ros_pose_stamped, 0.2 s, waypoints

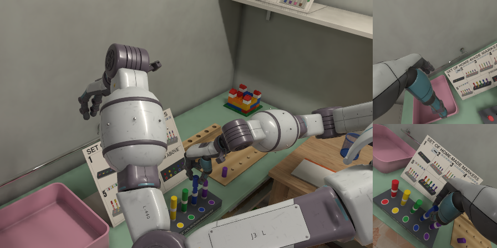R 618 46 169, 2 1 -100, 99 12 2, 6, tips 21 39 153, 24 75 155, 8 55 79. L 752 316 465, 0 0 -100, -100 0 0, 119, tips 22 14 152, 30 -130 154, 6 -130 154. Base. Camera 22 889 1050, 52 -67 -54, -77 -64 6
right_pose: {position: {x: 0.6183, y: 0.0459, z: 0.1689}, orientation: {x: 0.664, y: 0.748, z: 0.010, w: 0.002}}
right_gripper: {position: 0.0057}
right_thumb: {thumb_x: 0.0213, thumb_y: 0.0392, thumb_z: 0.1530}
right_index: {index_x: 0.0236, index_y: 0.0755, index_z: 0.1553}
right_middle: {middle_x: 0.0085, middle_y: 0.0553, middle_z: 0.0791}
left_pose: {position: {x: 0.7518, y: 0.3158, z: 0.4649}, orientation: {x: 0.707, y: -0.707, z: -0.001, w: 0.001}}
left_gripper: {position: 0.1190}
left_thumb: {thumb_x: 0.0215, thumb_y: 0.0136, thumb_z: 0.1519}
left_index: {index_x: 0.0299, index_y: -0.1296, index_z: 0.1536}
left_middle: {middle_x: 0.0058, middle_y: -0.1301, middle_z: 0.1545}
base: {forward: 0.0000, left: 0.0000, turn_left: 0.000}

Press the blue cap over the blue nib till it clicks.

right_pose: {position: {x: 0.6183, y: 0.0459, z: 0.1549}, orientation: {x: 0.664, y: 0.748, z: 0.011, w: 0.003}}
right_gripper: {position: 0.0000}
right_thumb: {thumb_x: 0.0230, thumb_y: 0.0491, thumb_z: 0.1502}
right_index: {index_x: 0.0249, index_y: 0.0660, index_z: 0.1527}
right_middle: {middle_x: 0.0084, middle_y: 0.0553, middle_z: 0.0790}
left_pose: {position: {x: 0.7518, y: 0.3159, z: 0.4648}, orientation: {x: 0.707, y: -0.707, z: -0.001, w: 0.001}}
base: {forward: 0.0001, left: -0.0001, turn_left: 0.000}
